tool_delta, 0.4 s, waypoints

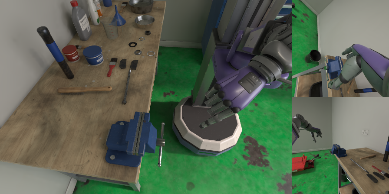R 164 349 207, -38 92 8, -69 -23 -68, 65, tips 15 -10 122, 16 103 119, 6 36 87, -9 32 78, -18 33 71. Camera 1455, -3 79 61, 100 4 0

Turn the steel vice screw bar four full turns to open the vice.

R506490590490466550501t500500500i500500500m500500501r500500500l500500501
